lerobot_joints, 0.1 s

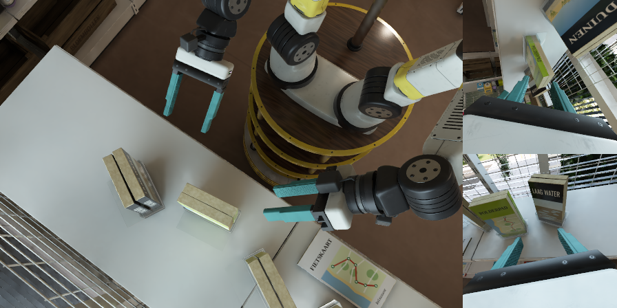R joints 23 -24 13 113 21 41 -32, 516 -191 158, 77 13 -62, 17 -99 0, 80. L joints -71 -5 -65 84 28 66 84, 570 68 228, 47 -64 -61, 85 14 51, 50. Camera 680 49 939, -19 -14 -97, -57 82 -1
{"right_j1.pos": 23.0, "right_j2.pos": -23.7, "right_j3.pos": 13.3, "right_j4.pos": 113.2, "right_j5.pos": 21.0, "right_j6.pos": 41.2, "right_j7.pos": -32.0, "right_grip.pos": 73, "left_j1.pos": -71.1, "left_j2.pos": -5.2, "left_j3.pos": -65.5, "left_j4.pos": 83.9, "left_j5.pos": 27.9, "left_j6.pos": 65.9, "left_j7.pos": 84.0, "left_grip.pos": 45}

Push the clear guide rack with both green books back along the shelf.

{"right_j1.pos": 23.8, "right_j2.pos": -22.9, "right_j3.pos": 19.5, "right_j4.pos": 118.7, "right_j5.pos": 20.6, "right_j6.pos": 32.4, "right_j7.pos": -28.0, "right_grip.pos": 73, "left_j1.pos": -70.5, "left_j2.pos": -8.8, "left_j3.pos": -64.8, "left_j4.pos": 81.3, "left_j5.pos": 19.0, "left_j6.pos": 69.2, "left_j7.pos": 87.4, "left_grip.pos": 45}
